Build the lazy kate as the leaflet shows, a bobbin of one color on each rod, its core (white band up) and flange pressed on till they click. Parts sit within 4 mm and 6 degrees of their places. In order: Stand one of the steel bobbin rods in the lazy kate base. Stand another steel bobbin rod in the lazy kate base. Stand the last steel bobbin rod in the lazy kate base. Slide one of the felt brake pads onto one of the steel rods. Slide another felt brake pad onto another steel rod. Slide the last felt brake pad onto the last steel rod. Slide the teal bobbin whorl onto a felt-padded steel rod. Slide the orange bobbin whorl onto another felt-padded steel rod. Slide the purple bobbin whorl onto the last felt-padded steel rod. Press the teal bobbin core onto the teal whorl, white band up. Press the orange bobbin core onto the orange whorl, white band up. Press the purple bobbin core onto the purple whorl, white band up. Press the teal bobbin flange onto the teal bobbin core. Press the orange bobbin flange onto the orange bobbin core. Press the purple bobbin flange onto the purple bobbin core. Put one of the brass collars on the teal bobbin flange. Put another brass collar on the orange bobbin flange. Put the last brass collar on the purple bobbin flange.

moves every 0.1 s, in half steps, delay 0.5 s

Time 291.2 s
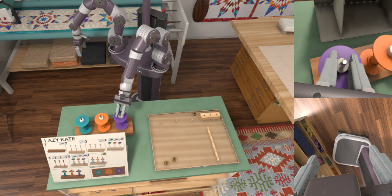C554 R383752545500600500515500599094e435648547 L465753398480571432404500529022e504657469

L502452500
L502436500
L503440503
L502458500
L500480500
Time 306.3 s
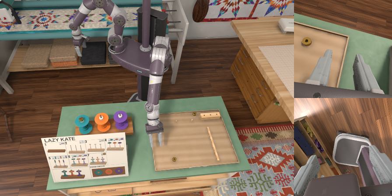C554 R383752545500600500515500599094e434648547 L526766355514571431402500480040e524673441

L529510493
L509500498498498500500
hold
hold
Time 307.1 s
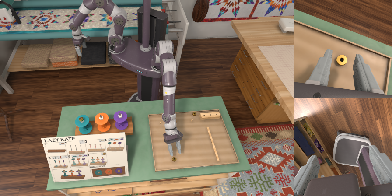C554 R383751545500600500515500599094e434648547 L550776349521571432405500470040e535684436

L498496501
hold
hold
hold
L502514490
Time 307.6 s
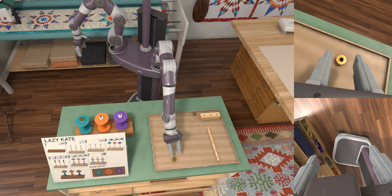C554 R383751545500600500515500599094e434648547 L549776349521571432405500470040e534684436

L507530479
L507538479
L506534483
L503528488500500500500
L501522494
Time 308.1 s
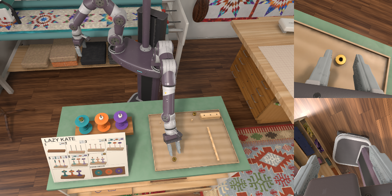C554 R383751545500600500515500599094e434648547 L549777348521571432405500470040e534685435

L500520498
L502518499
L502514500
hold
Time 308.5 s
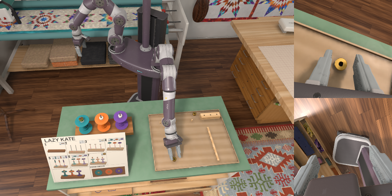C554 R383751545500600500515500599094e434648547 L551784344521571433405500470040e535693431

hold
L499496504500500500460
hold
hold
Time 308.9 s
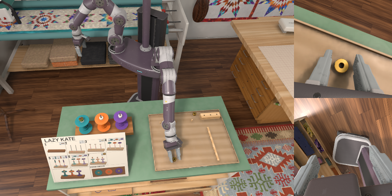C554 R383751545500600500515500599094e434648547 L551789344521571433405500470040e535697430

hold
hold
hold
hold
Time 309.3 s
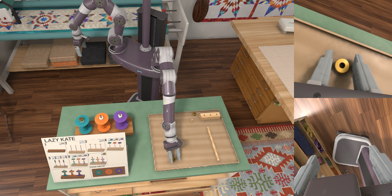C554 R383751545500600500515500599094e434648547 L551789344521571433405500470025e535697430

hold
L501496502
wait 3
L497466503
L492434506500502500500
L476412514500504500500
L455408522500506500500
L432416530500510500500
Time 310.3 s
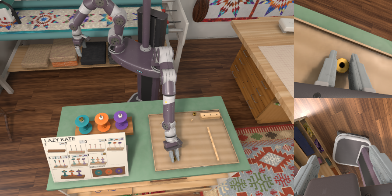C554 R383751545500600500515500599094e434648547 L551789344521571433405500470024e535697430

L419430535500512500500
L408444538500514500500
L403454541502516500500
L400464545502516500500
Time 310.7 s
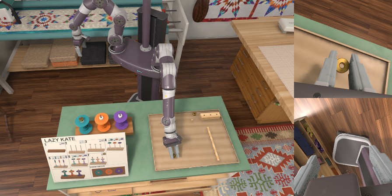C554 R383751545500600500515500599094e435648547 L546773346519571432404500473024e533683434

L398468544502516500500
L395470546500516500500
L397472546500516500500
L397472546501516502500
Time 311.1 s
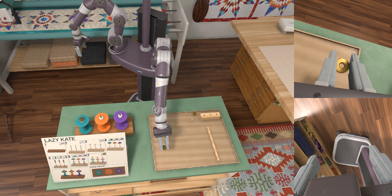C554 R383752545500600500515500599094e434648547 L527761353513571430402500482024e525670442

L397470546501516502500
L397470548500516500500
L397472548500518500500
L397472548501518502500
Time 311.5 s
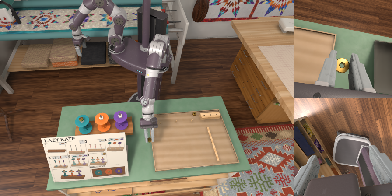C554 R383752545500600500515500599094e434648547 L506755362506570429400501493024e516664450

L399470548501516502500
L399470548500516500500
L398472550500516500500
L398474550500516500500
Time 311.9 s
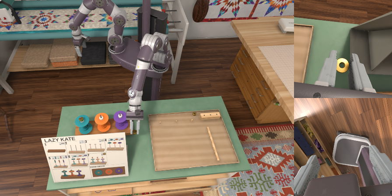C554 R383752545500600500515500599094e435648547 L484749372497571429400501504024e508659456

L401474549500516502500
L406480546500516502500
L417484543501514502500
L438496532502510500500
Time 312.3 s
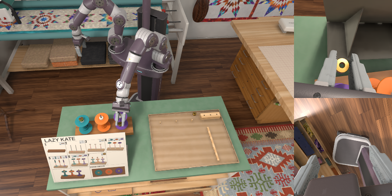C554 R383752545500600500515500599094e435648547 L463743382490571430401501515024e501656463

L462504519500508500500
L483504510
L497500503
hold
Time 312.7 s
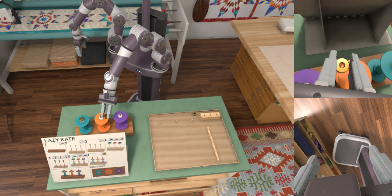C554 R383752545500600500515500599094e435648547 L443740391482571432403500526024e494655467

hold
hold
hold
L504498499
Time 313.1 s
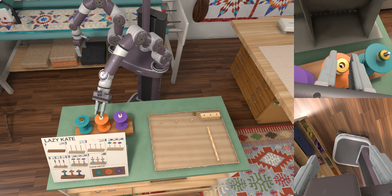C554 R383752545500600500515500599094e434648547 L437740394480571433404500529024e492657468

hold
hold
L504498501
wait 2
L503504503
L503508503
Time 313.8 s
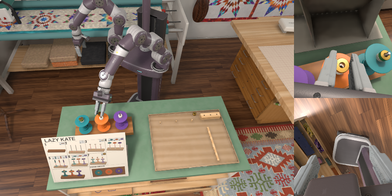C554 R383752545500600500515500599094e434648547 L438741394480571433404500529024e492657468

L504510501
L504508501
L504508501
L501506502
L501504502
hold
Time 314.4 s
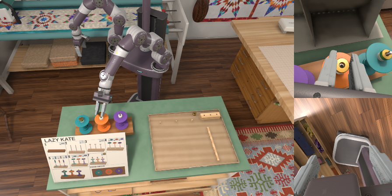C554 R383752545500600500515500599094e434648547 L438742394480571433404500529024e491657467

L504498501
hold
L504500501
L502512500
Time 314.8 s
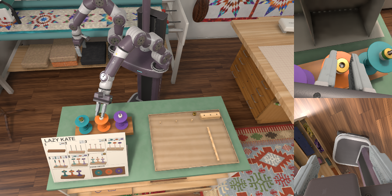C554 R383752545500600500515500599094e434648547 L438744394480571433404500529024e491658467

L500522500
L500524500
L500522502
L501512502
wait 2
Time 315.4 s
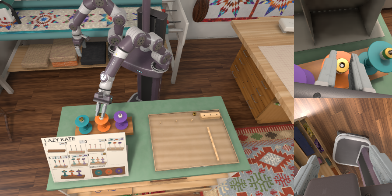C554 R383752545500600500515500599094e434648547 L438746394480571433404500529024e490660466

hold
L502500500502500500515
hold
L504500501500500500500
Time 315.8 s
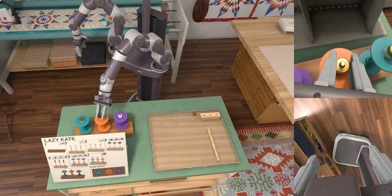C554 R383752545500600500515500599094e434648547 L437750394480571432404500529024e489661466

hold
L502492500
L502472500
L502454500
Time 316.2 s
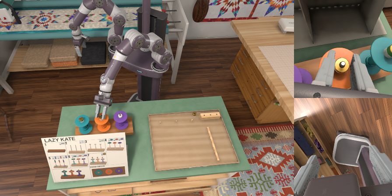C554 R383752545500600500515500599094e434648547 L437750394480571433404500529039e489661465

L502450500
L502458500
L504476501
L504490501
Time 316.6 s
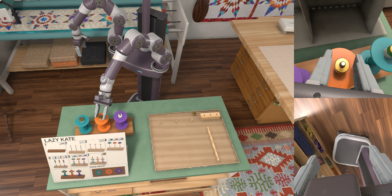C554 R383752545500600500515500599094e434648547 L437748394480571433404500529039e489660466

hold
hold
L529504483498498500500
L558508465499498498500
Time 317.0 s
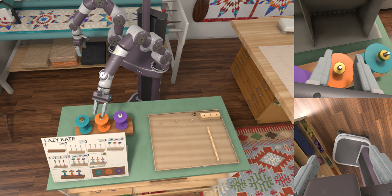C554 R383752545500600500515500599094e434648547 L437740394480571433404500529039e492656468

L583512451499498496500
L596516446497498495500
L601516445498498493500
L602516448500498494500
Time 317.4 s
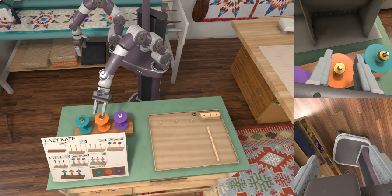C554 R383752545500600500515500599094e434648547 L439740392480571432404501528039e493656467

L605518453500496494500
L606518455500496494500
L607518461499496496500
L609520468499496496500
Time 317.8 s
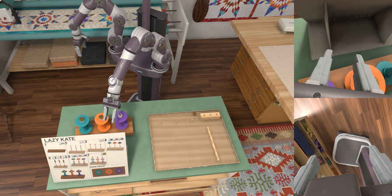C554 R383752545500600500515500599094e434648547 L458743381484571431404504527039e500656462

L611520477501496496500e547512487
L614520484503496497500
L614524492503496497500
L614524500503496497500
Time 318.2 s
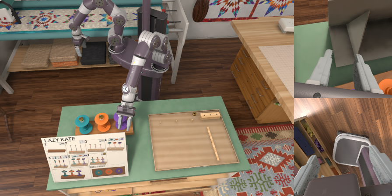C554 R383752545500600500515500599094e434648547 L483748371488571431404508525039e509658457

L613524508505496497500
L612524514
L610526522504496499500
L609526528506496500500
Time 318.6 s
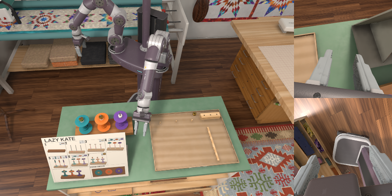C554 R383752545500600500515500599094e434648547 L503752367491573432403510524039e520663456

Re500498500 L607524534506496501500e539524524
L606524539504496501500e538514520
Re502500500 L602524547504496501500e536508520
L598524552503494503500e535502515
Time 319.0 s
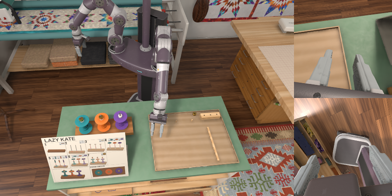C554 R383751545500600500515500599094e434648547 L529758371493575435403509521039e531672463

L595522557501494502500e535498517
L591522563501494502500e534498519
Re500502500 L587522572501494502500e537492518
Re502504500 L582522577503494503500e538486514
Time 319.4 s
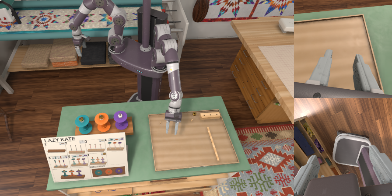C554 R383751545500600500515500599094e435648547 L549763378493577437402508520039e539677469

Re502504500 L576522583503492503500e539484516
Re502504500 L568522588503492503500e539484518
L563522593501492502500
L556522595503492503500
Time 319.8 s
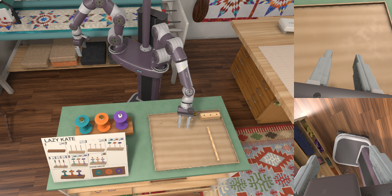C554 R383751545500600500515500599094e434648547 L568767391494577437401505516039e547676473

L550522595503492503500
L545518590503492503500
L535516573504494501500
L524512552504496501500
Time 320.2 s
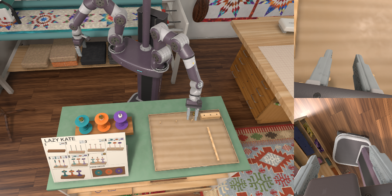C554 R383751545500600500515500599094e435648547 L584772409495578437401502511039e554674477

L512508526502496500500
hold
L498500500
hold
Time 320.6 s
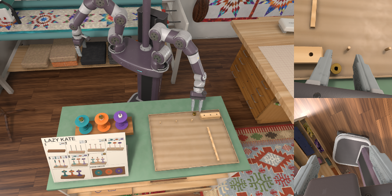C554 R383751545500600500515500599094e435648547 L593775428496578438400500506039e559675484

hold
hold
L496500499
hold
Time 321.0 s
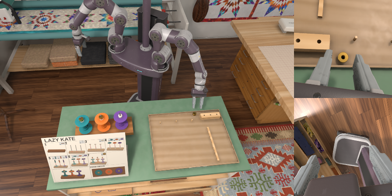C554 R383751545500600500515500599094e435648547 L595776431497579438400500505039e560675486

hold
hold
L497522487e514512485
L495542472e528524470
L495548472e528526470
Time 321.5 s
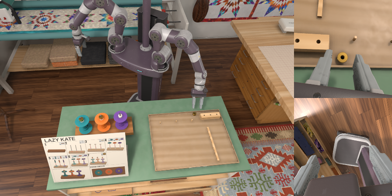C554 R383751545500600500515500599094e435648547 L594776431497579438400500505039e559675485

L499540481e524524477
L498534491e521522483
L499528496
L499516498
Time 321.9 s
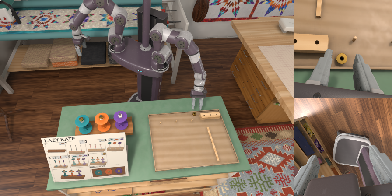C554 R383751545500600500515500599094e435648547 L594781428497579438400500505039e562678482

hold
L500498500
L500498500500500500460
hold
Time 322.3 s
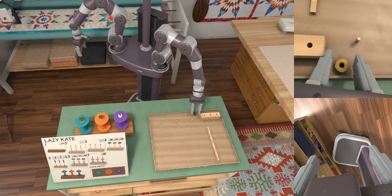C554 R383751545500600500515500599094e435648547 L593789425497579439400500505039e567682478

hold
hold
hold
hold
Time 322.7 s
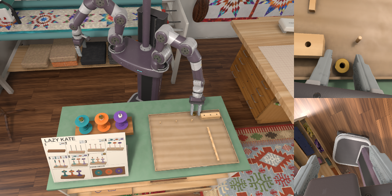C554 R383751545500600500515500599094e435648547 L593789425497579438400500505025e567683478

L497470497
L492442490
L480430472498504500500
L467434450498506500500
L452446430496508499500
L441456415496508499500
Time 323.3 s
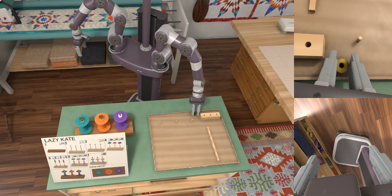C554 R383751545500600500515500599094e435648547 L593787425497579438400500504024e566681478

L434462411494508499500
L427464415494508499500
L421464422496508499500
L415464429497508497500
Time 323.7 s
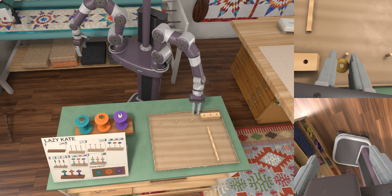C554 R383751545500600500515500599094e435648547 L587774416496578438400501507024e559672477

L409464435497508497500
L405466443
L401466450498506500500
L397466457498506500500
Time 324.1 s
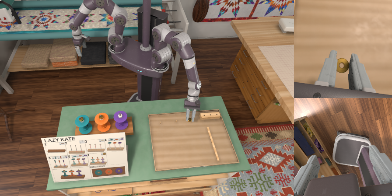C554 R383751545500600500515500599094e435648547 L573767398494577436401503513024e551669471

L393466464498506500500
L391466472498506500500
L390466480498506500500
L390466486498506501500
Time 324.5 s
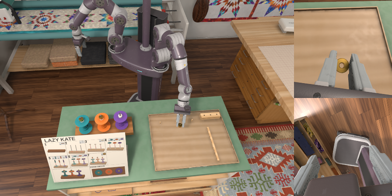C554 R383751545500600500515500599094e435648547 L553760385493576435402505517024e542666467

L390466495498506501500
L390468503500506502500
L389468513
L391470522501504504500
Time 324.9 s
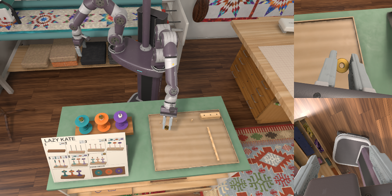C554 R383751545500600500515500599094e435648547 L530753378491575435402506520024e533662467

L393472530501506504500
L396476537503506503500
L397476546505504503500
L402480553507504504500
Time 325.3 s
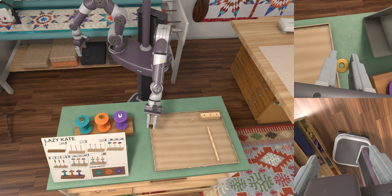C554 R383752545500600500515500599094e435648547 L507747378489575435403506523024e524658468

L409486555507504504500
L421492552507504504500
L444504539
L466514526506502501500
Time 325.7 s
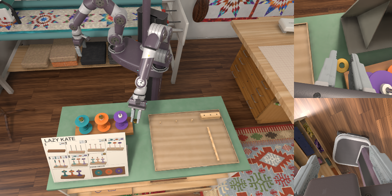C554 R383752545500600500515500599094e435648547 L484741386486576436404504526024e516653471

L484512513504502501500
hold
hold
hold
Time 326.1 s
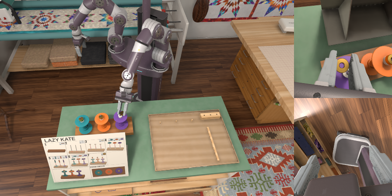C554 R383752545500600500515500599094e435648547 L468739396483578440404501528024e510650474

hold
hold
L504498501
L506498501
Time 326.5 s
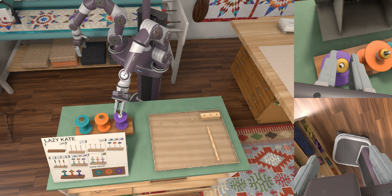C554 R383752545500600500515500599094e435648547 L465741397482579441404500529024e509651473

hold
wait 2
L500500502
L499500504
L499502504
